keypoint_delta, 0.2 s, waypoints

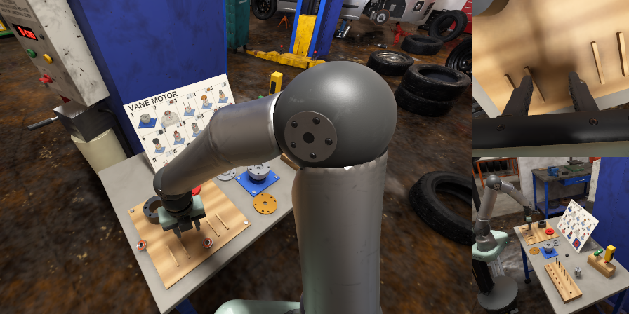R -140 592 290, 0 100 0, 93 0 38, 45. Base. Head 2 45. Camera 645, 0 71 71, 100 0 0

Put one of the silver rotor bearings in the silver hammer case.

R513513495501500500501500500 B500500500 E499500
